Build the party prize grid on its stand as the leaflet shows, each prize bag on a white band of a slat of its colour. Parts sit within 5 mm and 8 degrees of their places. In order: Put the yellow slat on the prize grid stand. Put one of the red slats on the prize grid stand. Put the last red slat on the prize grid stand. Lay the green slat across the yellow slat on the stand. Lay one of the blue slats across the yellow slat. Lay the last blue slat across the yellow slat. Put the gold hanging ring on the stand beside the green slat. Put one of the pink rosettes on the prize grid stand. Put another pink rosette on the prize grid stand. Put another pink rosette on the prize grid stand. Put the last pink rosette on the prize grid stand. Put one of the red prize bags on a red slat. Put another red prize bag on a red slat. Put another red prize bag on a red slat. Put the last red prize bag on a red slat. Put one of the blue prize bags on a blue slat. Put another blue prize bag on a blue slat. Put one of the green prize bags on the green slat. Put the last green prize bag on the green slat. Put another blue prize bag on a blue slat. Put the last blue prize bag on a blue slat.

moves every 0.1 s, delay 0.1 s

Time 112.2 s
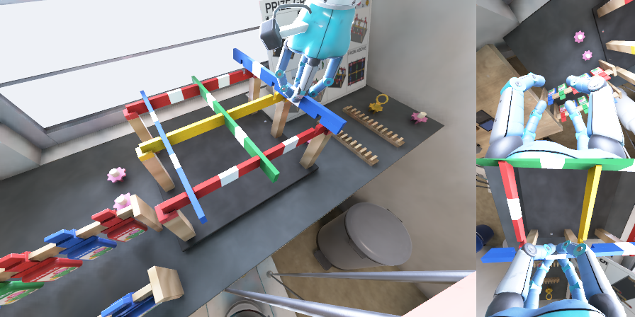C554 R526547318497600508523493597008t500490622i511500622m500512622r488500622e593461319 L408526279500600500570500572048t500531623i531500623m500469623r469500623e362470222 E480554

Rm502473480r524501483
Rt501517489i477501485m502473481r524501484
Rt501517489i477501485m502473480r524501484
Rt501517489i477501485m502473480r524501484
Rt501517489i477501485m502473480r524501484
Rt501517489i477501485m502473480r524501484
R501501499t501517489i478501485m502473480r524501484
R501503498501501501500t501517489i478501485m502473480r524501484
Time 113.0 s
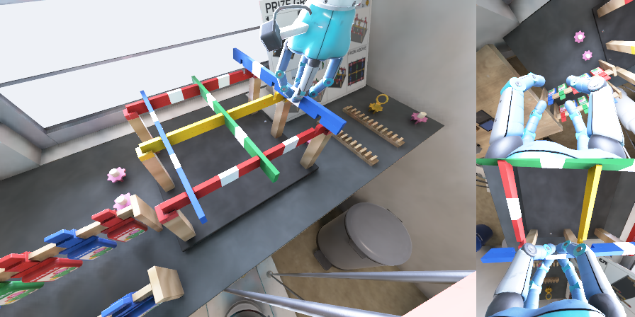C554 R526547318497600509523492597008t500490622i511500622m500512622r488500622e593461319 L408526279500600500570500572048t500531623i531500623m500469623r469500623e362470222 E480554

R501504498t501517489i478501485m502473480r524501484
R502504498t501517489i478501485m502473480r524501484
R501505499t501517489i478501485m502473480r524501484
R501505499501500500500t501517489i478501485m503473480r524501484
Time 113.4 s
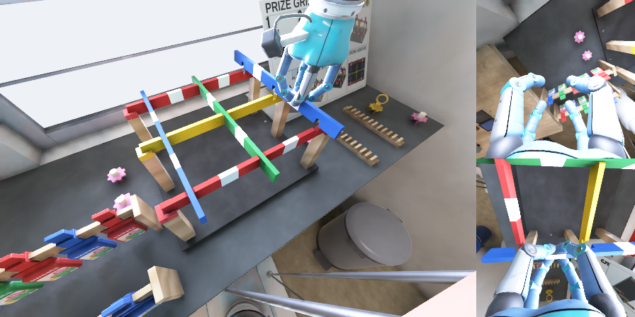C554 R527549318496599509524492597008t500490622i511500622m500512622r488500622e594463319 L408526279500600500570500572048t500531623i531500623m500469623r469500623e362470222 E480554

R500504499t501517489i478501485m503473480r524501484
R500504499t501517488i478501485m503473479r524501483
R500504500t501517488i478501485m503473479r524501483
R501505499t501517488i478501485m503473479r524501483
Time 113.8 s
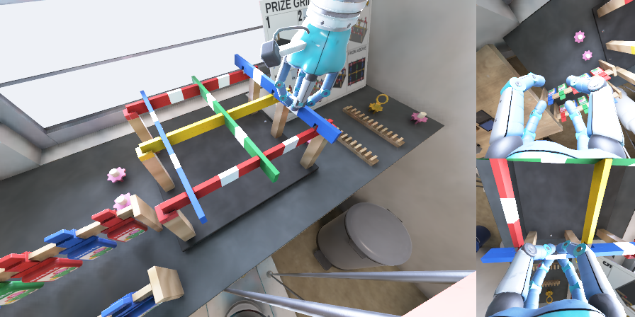C554 R527552318496599510524491597008t500490622i511500622m500512622r488500622e593465319 L408526279500600500570500572048t500531623i531500623m500469623r469500623e362470222 E480554

R501505499i478501485m503473479r524501483
R500504499t501517489i478501486m503473480r524501484
R500504500t501517489i478501486m503473480r524501484
R500504500t501517489i478501486m503473480r524501484
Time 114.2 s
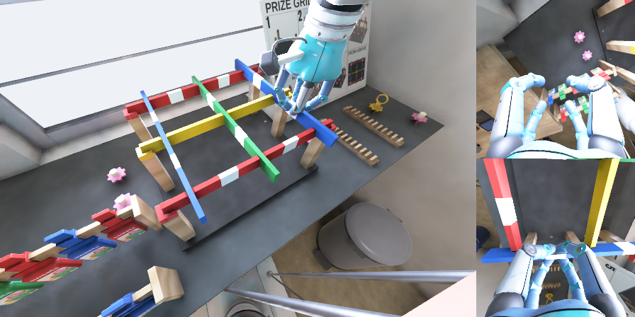C554 R527554318496599510524491597008t500490622i511500622m500512622r488500622e593466319 L408526279500600500570500572048t500531623i531500623m500469623r469500623e362470222 E480554

R500504499t501517488i478501485m503473479r524501483
R500505499t501517488i478501485m503473479r524501483
R500504499t501517488i478501485m503472479r524501483
Rt501517489i478501486m503472480r524501484
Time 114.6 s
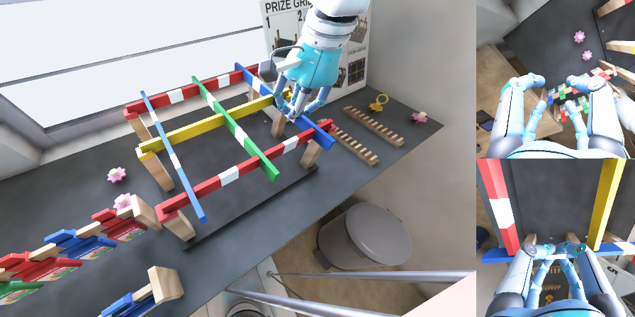C554 R527557318496599510524491597008t500490622i511500622m500512622r488500622e592468319 L408526279500600500570500572048t500531623i531500623m500469623r469500623e362470222 E480554

R500499499t501517489i478501485m503472479r524501484
Rt501517489i478501486m503472479r524501484
Rt501517489i478502486m503472479r524501484
Rt501517489i478502486m503472479r524501484
Rt501517489i478502486m503472479r524501484
Rt501517489i478502486m503472479r524502484
R501499500t500509495i488501494m502485491r513501493
R501500500t500500499i499500500m500499500r501500500
Rt500499500i501500500m500501500r499500500
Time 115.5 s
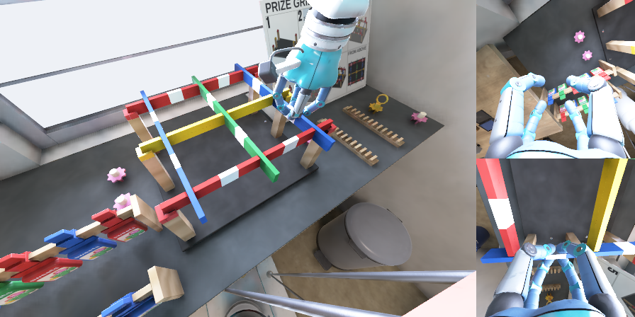C554 R527557318496599510524491597008t500490622i511500622m500512622r488500622e593468319 L408526279500600500570500572048t500531623i531500623m500469623r469500623e362470222 E480554

R500499499t500498500i503500500m500503500r497500500
Rt500497500i504500500m500504500r496500500
Rt500492500i508500500m500508500r492500500
Rt500491500i509500500m500508500r491500500
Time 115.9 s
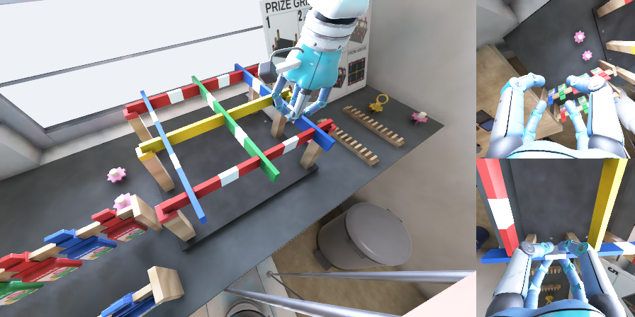C554 R527557318496599510524491597016t500486622i514500623m500516623r484500622e592468319 L408526279500600500570500572048t500531623i531500623m500469623r469500623e362470222 E480554

Ri506500500m500506500r495500500
Rt500497501m500502501r498500501
R501494500t500492501i509500501m500508501r492500501
R501485500t500491501i510500501m500509500r491500501
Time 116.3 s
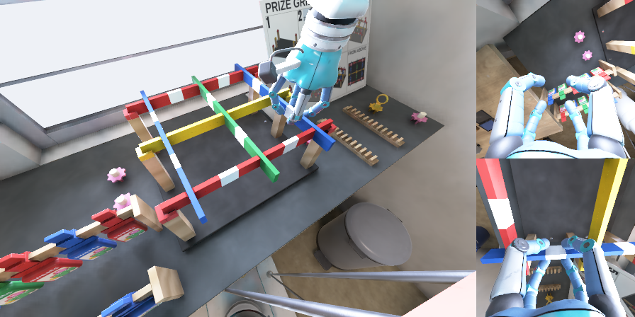C554 R527557318496599510524491597031t500478623i522500623m500522623r478500623e592468319 L408526279500600500570500572048t500531623i531500623m500469623r469500623e362470222 E480554

R500473499
R500461499i504500500
R510465505499505500500
R529481515498515501500
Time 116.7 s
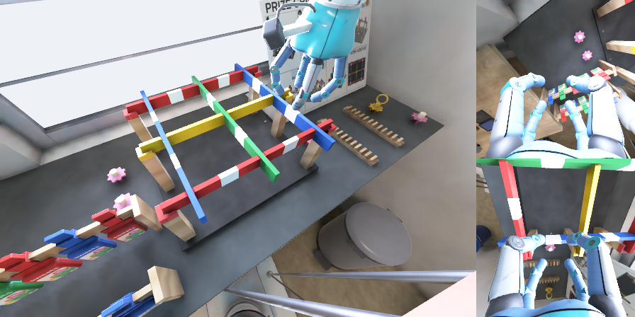C554 R527544318496599510525491597048t500469623i530500623m500530623r470500623e595462318 L408526279500600500570500572048t500531623i531500623m500469623r469500623e362470222 E480554

R544498523498522502500
R550510526497525501500
R551515527497526501500e532500480
R551516528498527501500e527500481
